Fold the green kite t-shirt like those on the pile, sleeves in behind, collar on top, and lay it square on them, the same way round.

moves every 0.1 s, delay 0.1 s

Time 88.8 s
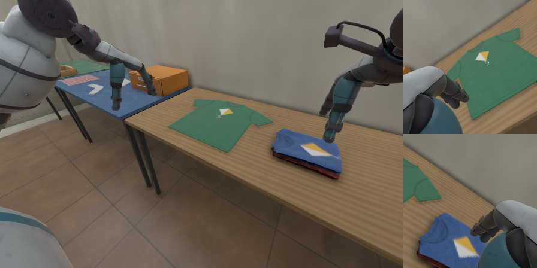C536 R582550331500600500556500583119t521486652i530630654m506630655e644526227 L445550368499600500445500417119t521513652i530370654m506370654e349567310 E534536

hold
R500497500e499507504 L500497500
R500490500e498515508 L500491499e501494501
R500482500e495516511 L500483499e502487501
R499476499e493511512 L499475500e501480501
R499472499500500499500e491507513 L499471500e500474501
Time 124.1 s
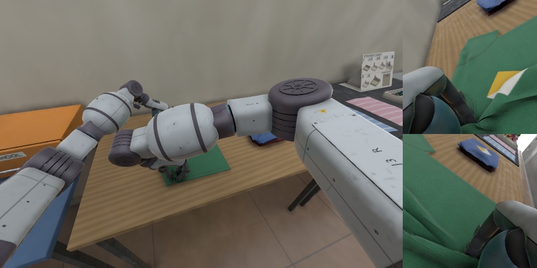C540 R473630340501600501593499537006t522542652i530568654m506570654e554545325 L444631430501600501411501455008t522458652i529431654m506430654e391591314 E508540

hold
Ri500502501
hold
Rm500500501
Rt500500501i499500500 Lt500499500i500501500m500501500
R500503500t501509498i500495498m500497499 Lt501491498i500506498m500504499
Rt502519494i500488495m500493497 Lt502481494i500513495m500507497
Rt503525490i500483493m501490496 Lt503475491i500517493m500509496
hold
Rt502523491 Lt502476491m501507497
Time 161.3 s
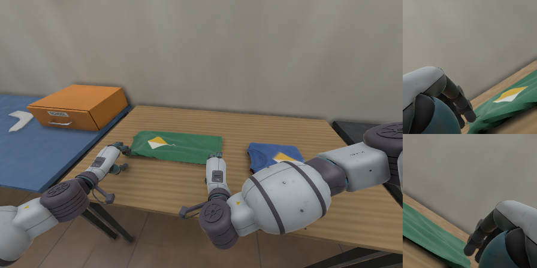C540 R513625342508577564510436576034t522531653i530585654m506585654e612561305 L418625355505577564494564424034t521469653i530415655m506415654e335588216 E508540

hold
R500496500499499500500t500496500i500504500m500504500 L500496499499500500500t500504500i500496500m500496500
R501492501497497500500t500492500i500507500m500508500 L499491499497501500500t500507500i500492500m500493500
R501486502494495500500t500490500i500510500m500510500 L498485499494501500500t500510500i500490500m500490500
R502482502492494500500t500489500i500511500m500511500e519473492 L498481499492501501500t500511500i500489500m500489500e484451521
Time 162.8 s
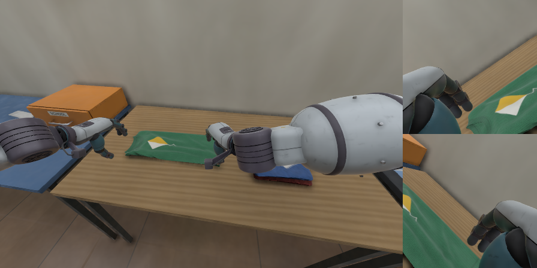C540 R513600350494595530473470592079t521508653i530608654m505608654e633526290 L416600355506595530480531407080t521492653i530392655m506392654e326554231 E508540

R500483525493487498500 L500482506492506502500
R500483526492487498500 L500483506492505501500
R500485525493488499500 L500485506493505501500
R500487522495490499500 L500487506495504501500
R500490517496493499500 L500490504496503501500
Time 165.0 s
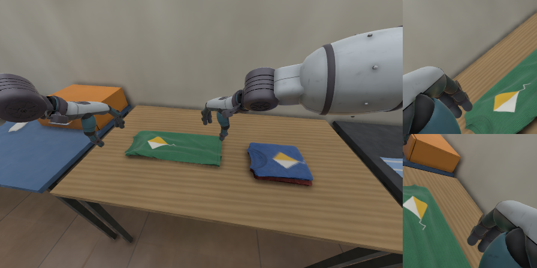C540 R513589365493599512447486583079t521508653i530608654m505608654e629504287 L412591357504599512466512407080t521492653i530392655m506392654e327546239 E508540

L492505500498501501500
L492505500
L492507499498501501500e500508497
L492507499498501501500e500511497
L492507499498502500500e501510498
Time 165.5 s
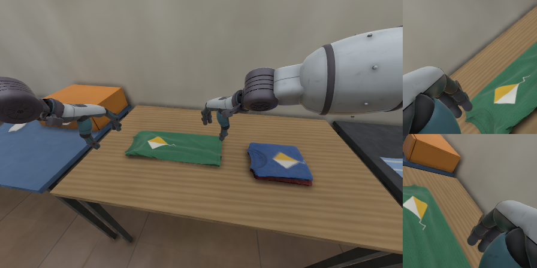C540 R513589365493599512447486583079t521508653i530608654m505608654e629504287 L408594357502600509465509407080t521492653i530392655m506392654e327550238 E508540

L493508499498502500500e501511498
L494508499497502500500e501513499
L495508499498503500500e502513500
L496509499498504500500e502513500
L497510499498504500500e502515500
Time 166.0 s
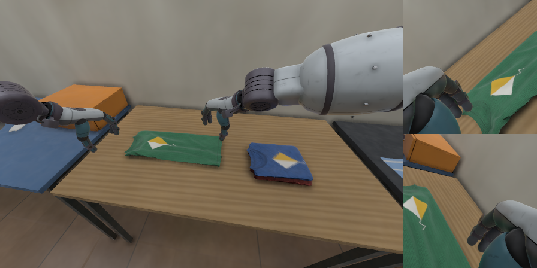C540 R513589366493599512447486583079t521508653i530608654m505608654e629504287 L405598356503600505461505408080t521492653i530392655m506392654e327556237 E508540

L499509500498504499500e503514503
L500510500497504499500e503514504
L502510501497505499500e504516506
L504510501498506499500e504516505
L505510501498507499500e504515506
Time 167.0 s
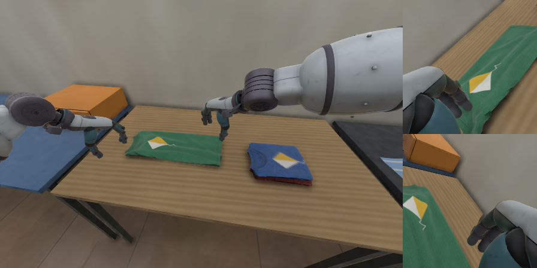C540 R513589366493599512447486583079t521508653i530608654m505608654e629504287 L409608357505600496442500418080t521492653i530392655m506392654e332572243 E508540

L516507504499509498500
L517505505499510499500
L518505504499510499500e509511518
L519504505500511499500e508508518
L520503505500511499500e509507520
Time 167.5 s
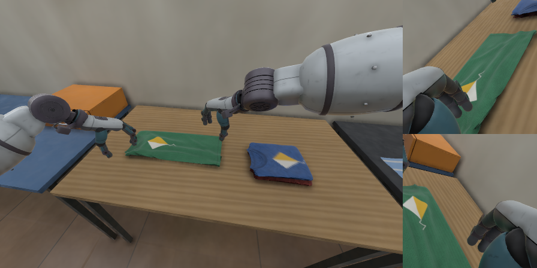C540 R513589366493599512447486583079t521508653i530608654m505608654e629504287 L417611359507600493429500430080t521492653i530392655m506392654e336579251 E508540

L521502505500511498500e510508520
L521500505501511498500e510506520
L522500504501511499500e510504521
L522499504501511500500e510503521
L522498505501512499500e511502522
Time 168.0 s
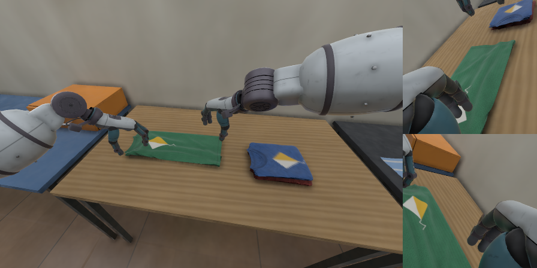C540 R513589365493599512447486583079t521508653i530608654m505608654e629504287 L428612361507599492416502446080t521492653i530392655m506392654e341582262 E508540

L522497505501512499500e511501522
L521496505501511500500e510500521
L520496504501511500500e510499521
L519496504502511500500e510497520
L519494504502510500500e510496519
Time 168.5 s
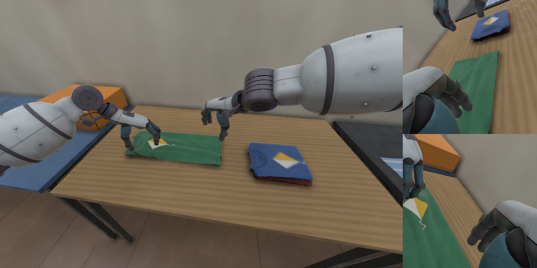C540 R513589365493599512447486583079t521508653i530608654m505608654e629504287 L440610364505600493406503467080t521492653i530392655m506392654e348582275 E508540

L519494504502510500500e510495519
L517495504501510500500e509495518
L516495503501510500500e509494518
L515494503502509501500e508494516
L514494503502508501500e508493515
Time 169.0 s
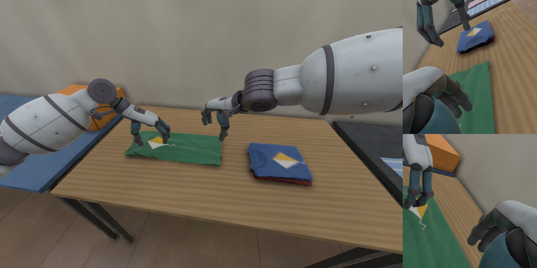C540 R513590366493599512447486583079t521508653i530608654m505608654e629504287 L449608365504600495401503483080t521492653i530392655m506392654e352580283 E508540

L513494502501508501500e507492514
L512494502501507500500e507493513
L511494502502507500500e506494511
L510495502502506501500e506494511
L509495502501505501500e506494510
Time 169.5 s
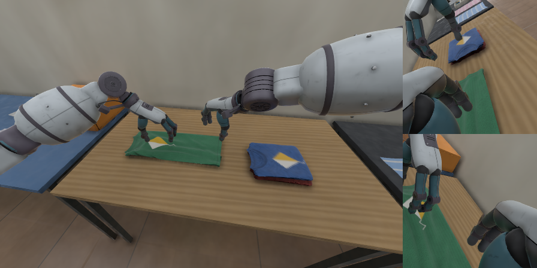C540 R513590366493599512447486583079t521508653i530608654m505608654e629504287 L455605367502600498400502498080t521492653i530392655m506392654e356577291 E508540

L507496501501505501500e505494509
L506496501501505500500e504494507
L505497501501504500500e504496506
L505497501501503500500e504496506
L504498501500502501500e503497505
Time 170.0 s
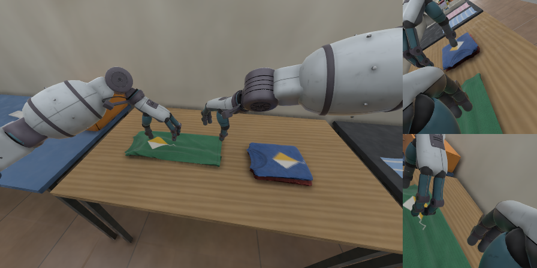C540 R513590366493599512447486583079t521508653i530608654m505608654e629504287 L459603368501600500400501507080t521492653i530392655m506392654e358574296 E508540

Le502497504
L501498501500501500500
hold
hold
hold
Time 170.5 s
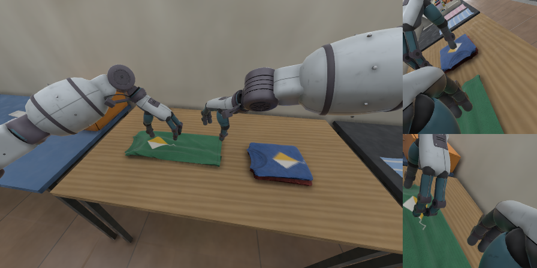C540 R513589365493599512447486583079t521508653i530608654m505608654e629504287 L460602368500600500400500509080t521492653i530392655m506392654e359573297 E508540

R496501503500498500500t500499500i500501500m500501500 Lt500502500i500499500m500498500
R491503507499497500500t500496500i500505500m500505500 L501501500t500504500i500496500m500496500
R485505512499495500500
R481506516499493499500i500503500
R476508520500491499500e474496520 L501501501
R473510522500490499500 L502502501500501500500
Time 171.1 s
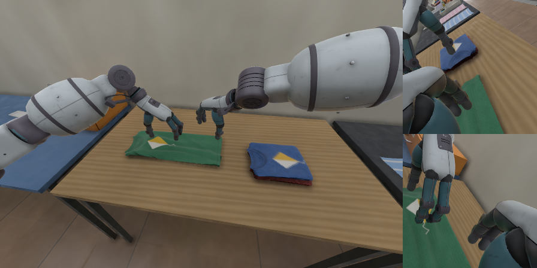C540 R507591370493599510441487579087t521504653i530612654m505612654e623504292 L460602368500600500400500509087t521496653i530388655m506388654e359573297 E508540

R472511523499489499500 L502504501
R472512523499489499500 L501505500
R472512524499488499500 L501505500
R472513523499488499500 L502506500500501499500
R472514523500487499500 L502507501
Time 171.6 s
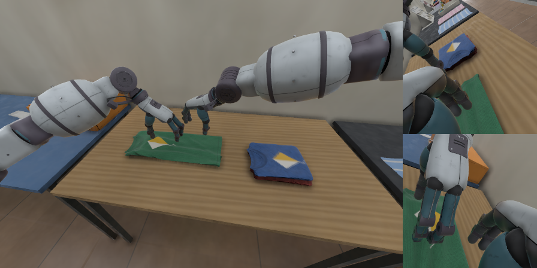C540 R493597382494600507425491566088t521504653i530612654m505612654e607506304 L461604368500600500401500510087t521496653i530388655m506388654e360574297 E508540

R473516522500486498500 L502509501
R475517521499485498500e474537520 L502510501
R476517520499485498500e473540518 L502511500500501500500
R478517518500485498500e472538516 L501511500
R481519515500485498500 L502512500
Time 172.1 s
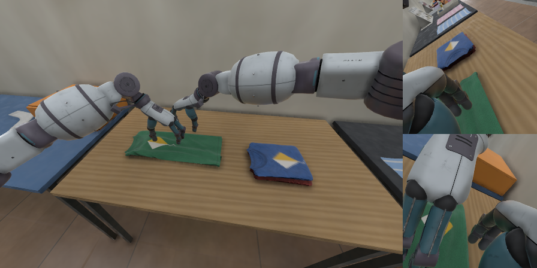C540 R478606394496600503410496542088t521504653i530612654m505613654e590530317 L463609369501600500401501512087t521496653i530388655m506388654e361576297 E508540

R484518513499486499500 L502512500
R487520510499486499500 L502514499500501500500
R489524508500488499500 L502517500
R490527506500490499500e477523505 L502522500
R492528505500494499500 L502525500
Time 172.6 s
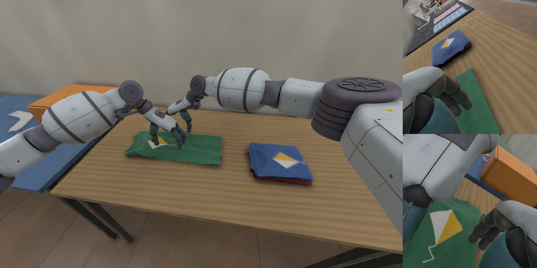C540 R471615399498600500402498520088t521504653i530612654m505613654e579544321 L463616368501600499401501513087t521496653i530388655m506388654e362579297 E508540

R495525504500496499500 L502525500e500507496
R497520501 L502521500e500505497
R500513501501499500500 L501516499
R500507500 L501508499
L501502500501500500500
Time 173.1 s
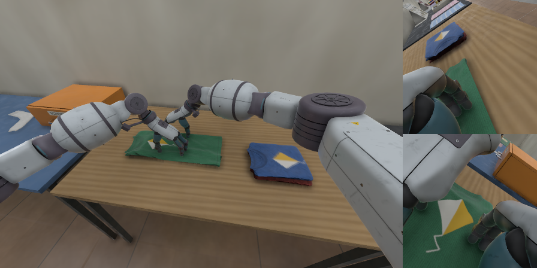C540 R469627400499600500401499513088t521504653i530612654m505613654e572552322 L464627368501600499401501513087t521496653i530388655m506388654e362583295 E508540

R500500500500500500500
R500500500
hold
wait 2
R500502500 L500502500
R500504500 L500504500
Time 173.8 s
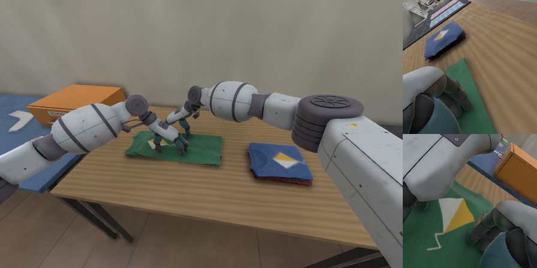C540 R469628401499600500401499513088t521504653i530612654m505613654e572553322 L464628368501600500401501513087t521496653i530388655m506388654e362583295 E508540

R500505500 L500506500
R500505500 L500505500
L500503500
hold
hold
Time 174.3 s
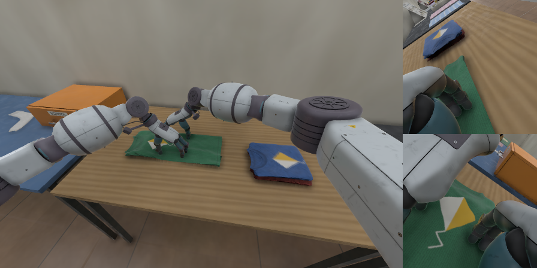C540 R469629401499600501401499513088t521504653i530612654m505612654e572554322 L464630369501600500401501513087t521496653i530388655m506388654e362584295 E508540

Rm501500500
R500503500
L500501500
L500503500t501501500
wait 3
Rt500502500i500498500m500498500 Lt500498500i500501500m500501500
Rt500505500i500494500m500495500 Lt500495500i500505500m500505500
Rt500506500 Lt500494500
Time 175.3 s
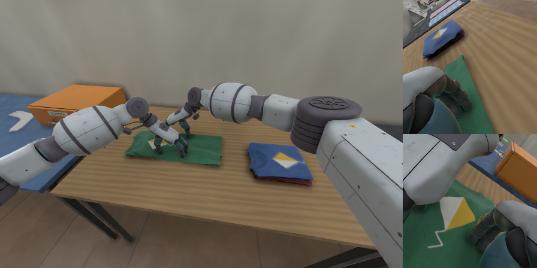C540 R468629401499600501401499513088t521504653i530612654m506612654e572554322 L464630369500600500401500513088t521496653i530388655m506388654e362584295 E508540

Ri500494500m500495500 Lt500494500i500505500m500505500
Rt500506500i500494500m500495500 Lt500494500i500505500m500505500
Rt500506500i500494500m500495500 Lt500495500i500505500m500505500
Ri500494500m500495500 Lt500495500i500505500m500505500
Rt500506500i500495500m500495500 Lt500495500i500505500m500505500
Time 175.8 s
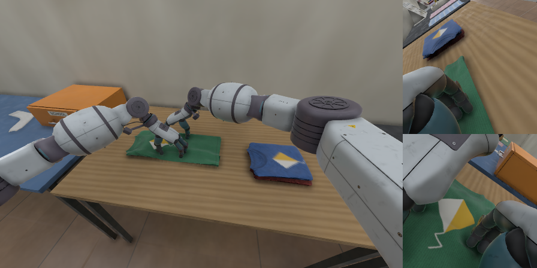C540 R469629401499600501401499513075t521509653i530603654m506605654e572554322 L464630369500600500401500513074t521490653i530396655m506396654e362584295 E508540

Ri500495500m500495500 Lt501494500i500505500m500505500
Rt500506500i500495500m500495500 Li500505500m500505500
Ri500495500m500495500 Lt500495500i500505500m500505500
Rt501505500i500495500m500496500 Lt500495500i500505500m500505500
Rt501505500i500495500m500496500 Lt500495500i500505500m500505500
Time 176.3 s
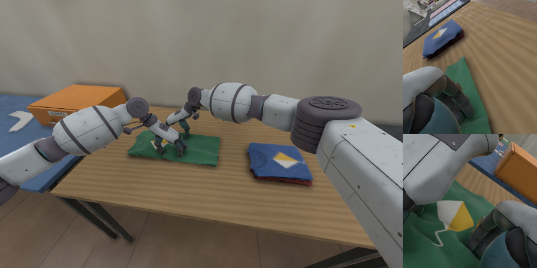C540 R469629401499600501401499513062t521514653i530596654m506598654e572554322 L464630369500600500401500513062t521485653i530403655m506403654e362584295 E508540

Rt501505500i500495500m500496500 Lt500495500i500505500m500505500
Rt500505500i500495500m500496500 Lt500495500i500505500m500505500
Rt500505500i500495500m499496500 Lt500495500i500505500m500505500
Rt500505500i500495500m499496500 Lt501495500i500505500m500505500
Rt500505500i500495500m500496500 Lt501495500i500505500m500505500
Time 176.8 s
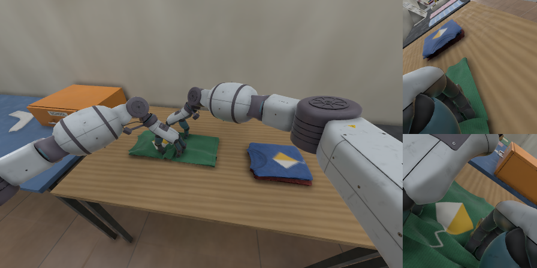C540 R469629401499600501401499513050t521519653i530589655m506591654e572554322 L464630369500600500401500513048t521480653i530412655m506411654e362584295 E508540

Rt500505500i500495500m500496500 Lt500495500i500505500m500505500
Rt500505500i500495500m500496500 Lt500495500i500506500m500505500
Rt500505500i500495500m500496500 Lt500495500i500506500m500505500
Rt500505500i500494500m500496501 Lt500495500i500506500m500505500
Rt500505500i500494500m500496501 Lt500495500i500506500m500505500
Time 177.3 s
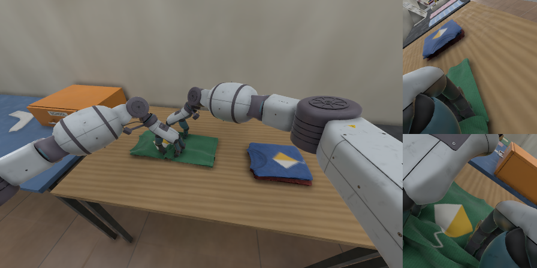C540 R468629401499600501401499513040t521523653i530583655m506585654e572554322 L464630369500600500401500513036t521475653i530419655m506417654e362584295 E508540

Rt500506500i500494500m500495500 Lt500494500i500506500m500505500
Rt500506500i500493500m500494500 Lt501494500i500506500m500505500
Rt500506500i500493500m500495500 Lt501494500i500507500m500505500
Rt500506500i500492499m500495500 Lt501494500i500507500m500505500
Rt500506500i500492499m500495500 Lt500493500i500508499m500506500
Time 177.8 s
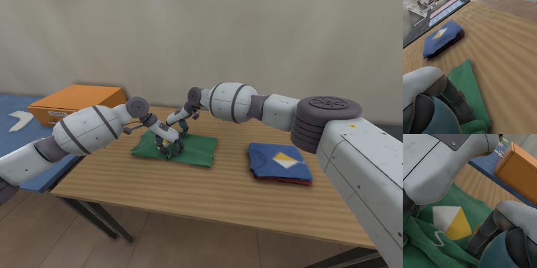C540 R468629401499600501401499513025t521530653i530574655m506577655e572554322 L464630369500600500401500513021t521468654i530429655m505425655e362584295 E508540

Rt500507500i500493499m500495500 Lt500493500i500508499m500506500
Rt500508500i500493500m500495500 Lt500492500i500508499m500506500
Rt501508500i500493500m500495500 Lt500498499m500507499
Rt501504499i500492499m500494500 Lm500507499
Rm500494500 Li500503499m501507499
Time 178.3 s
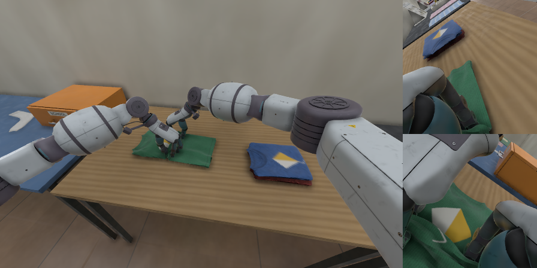C540 R468629401499600501401499513013t521535654i530567656m506570655e572553322 L464630369500600500401500513011t521465654i530435655m505432656e362584295 E508540

Ri500496499m500494500 Lt501490498i499506498m501502498
Rm500494499 Lt502478495i499512495m501505496
Rt501510498i499494498m500498498 Lt503468491i498519492m501508495
Rt502522495i499487495m501495497 Lt504467488i499521490m500509495
Rt503532490i498480491m501492495 Lt504468489i495520491m500510495
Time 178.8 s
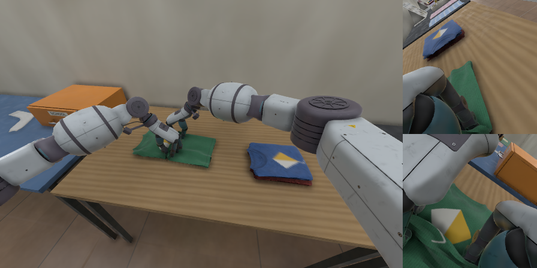C540 R468629401499600501401499513009t521534654i530564655m506564655e572553322 L465630369501600500401501513005t521462653i533438655m506435654e363584295 E508540

Rt503534488i498478490m501490495
L499503501t505468489i498521491
Lm502511495
Rt504533488 Lt506467488
Rm500490495
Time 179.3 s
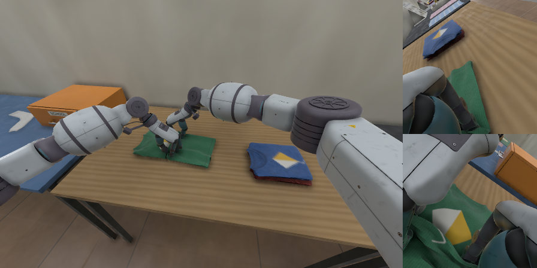C540 R468629401499600501401499513005t521537653i531562655m506564654e572553322 L464630369501600500401501513004t519462653i529439654m506436654e362584295 E508540

hold
hold
Rm502490495
hold
hold
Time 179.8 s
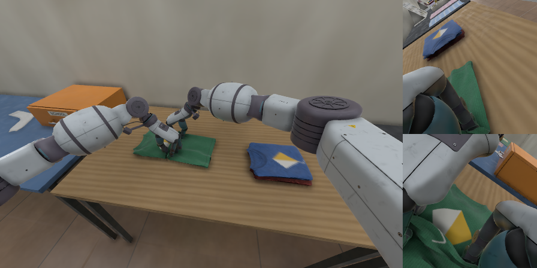C540 R468629401499600500401499513005t521537653i531562655m505564654e572554322 L464630369501600500401501513004t519462653i529439654m507436654e362584295 E508540

hold
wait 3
R500502501500500499500 L500499500
R500499501 L500494500
R500494500t504533488 L499490500
R501488500 L500486500
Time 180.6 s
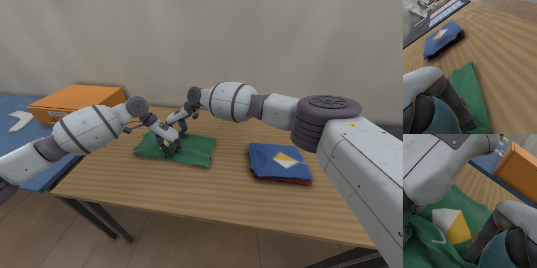C540 R468628401500600500401500513005t521537653i531562655m507564654e572553322 L465629368500600500401500513004t519462653i529439654m507436654e362583295 E508540

R501483500m500489495e502488501 L500483500500500501500
R500480500e500486502 L500480500
R500479500e500487502 L500480500500500500500
R500480500e501489501 L500480500
R500480500e502490500 L500479500
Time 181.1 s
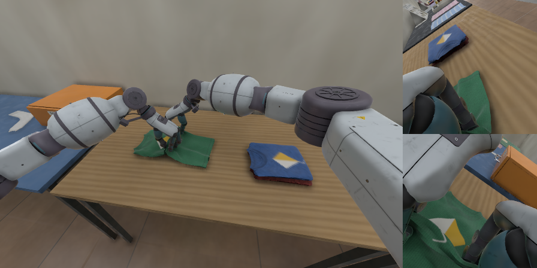C540 R468620401500600501401500513005t521537653i531562655m506564654e573547322 L464620368500600500401500513004t519462653i529439654m507436654e362580297 E508540

R500480500e502490500 L500479499
R501479501t504534488e500487501 L500480499
R500479500 L500479499
R500479500 L500479500
R500481500 L500481499
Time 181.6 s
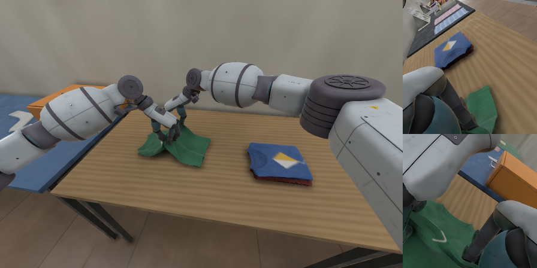C540 R468609401500600501401500513005t521538654i531562655m506564655e574541322 L464609368500600500401500513004t519462653i529439654m507436654e362576298 E508540

R500482501 L500482500
R500485500 L500484500
R500489500 L500489500
R500492500 L500492500e499494502
L500495500
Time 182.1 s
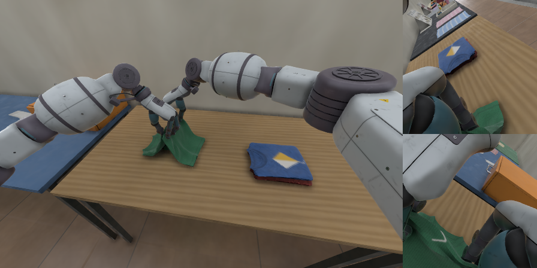C540 R468601400500600501401500513005t521538654i531563655m506564655e574537322 L464601368500600500401500513004t519462653i529439654m507436654e362574300 E508540

hold
hold
hold
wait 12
R501499500
hold
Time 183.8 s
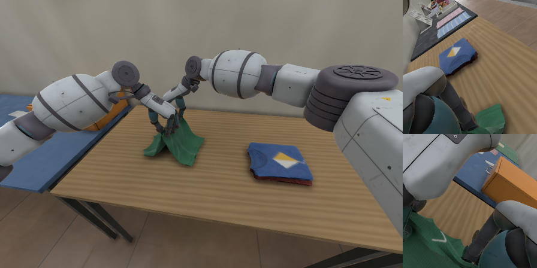C540 R468599400500600500401500513005t521538654i531563655m506564655e574537322 L464599368500600500401500513004t519462653i529439654m507436654e362572300 E508540

hold
R500497500 L500497500m500511495
R500493500e498494501 L500493500
R500488500e499491500 L500488499
R500485500e499490500 L500484499
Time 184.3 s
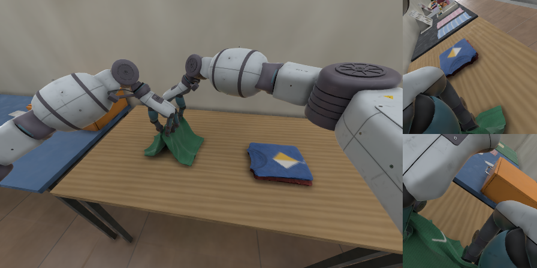C540 R469597400500600500401500513005t521538654i531563655m506564655e575536322 L464598368500600500401500513004t519462653i529439654m506436655e362572300 E508540

R500482499e498490501 L500481499t506466488
R500478499e499487500 L500478499
R500476499 L501477498
R501478498 L501477497
R501477498 L501477498
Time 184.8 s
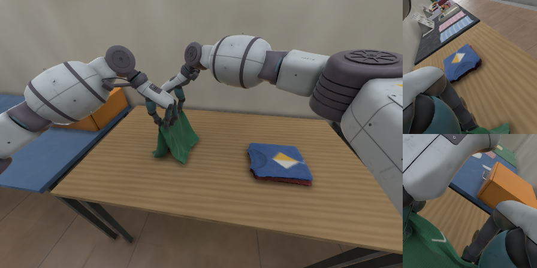C540 R469586400500600501401500513005t521538654i531563655m506564655e575529322 L465586367500600500401500513004t519462653i529439654m506436655e363568302 E508540

R502477498 L501477498
R503478497e503488498 L503477497
R505479496e504486498 L505478495
R508479495e508487497 L508480494
R511481494e510489496 L511480494
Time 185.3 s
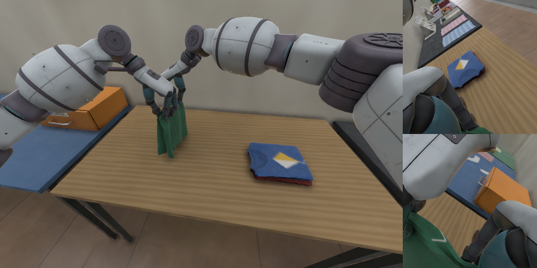C540 R470575398500600501401500513005t521538654i531563655m506564655e577523320 L466575366500600500401500513004t519462653i529439654m506436655e364564305 E508540

R514482494 L514483493
R516485493 L516485492
R518489492 L517489492
R520492492 L519492492
R520495492e519495493 L520495491
